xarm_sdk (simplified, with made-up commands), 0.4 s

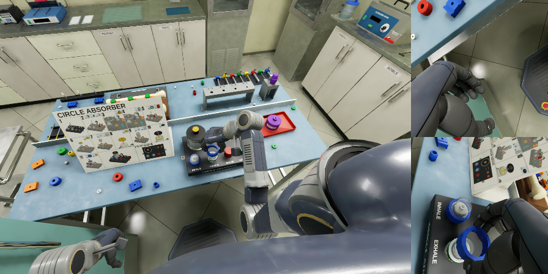R 412 -159 128, 0 0 -100, 53 85 0, 48, tips 15 15 124, 24 78 125, 6 78 125, -10 42 56, -22 42 51. L 157 252 93, -47 0 -88, -88 0 47, 40, tips 15 -19 124, 21 -75 125, 4 -74 126, -12 -75 122, -27 -77 109. Base. Head -18 56. Camera 98 -22 738, 53 -17 -83, -31 -95 0
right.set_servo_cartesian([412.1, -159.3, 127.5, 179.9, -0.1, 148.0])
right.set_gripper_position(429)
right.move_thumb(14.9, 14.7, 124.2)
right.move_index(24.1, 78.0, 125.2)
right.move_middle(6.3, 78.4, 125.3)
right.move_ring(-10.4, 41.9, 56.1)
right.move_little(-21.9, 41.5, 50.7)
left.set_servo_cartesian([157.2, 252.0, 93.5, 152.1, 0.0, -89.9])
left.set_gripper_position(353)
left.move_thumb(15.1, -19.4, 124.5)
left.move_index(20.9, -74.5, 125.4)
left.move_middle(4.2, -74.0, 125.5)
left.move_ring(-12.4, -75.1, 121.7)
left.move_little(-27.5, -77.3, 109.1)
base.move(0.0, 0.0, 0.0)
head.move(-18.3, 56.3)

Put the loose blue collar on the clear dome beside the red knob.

right.set_servo_cartesian([412.2, -160.4, 122.1, 180.1, 0.0, 147.9])
right.set_gripper_position(299)
right.move_thumb(15.6, 28.3, 122.3)
right.move_index(23.5, 70.9, 124.4)
right.move_middle(5.7, 72.3, 123.9)
right.move_ring(-10.6, 42.1, 55.9)
right.move_little(-21.4, 41.1, 51.5)
left.set_servo_cartesian([157.2, 252.4, 93.3, 152.2, 0.0, -89.9])
left.set_gripper_position(356)
left.move_thumb(15.3, -18.8, 124.6)
left.move_index(20.9, -73.9, 125.9)
left.move_middle(4.1, -74.0, 125.6)
left.move_little(-27.4, -77.2, 109.1)
base.move(-0.1, 0.0, 0.0)
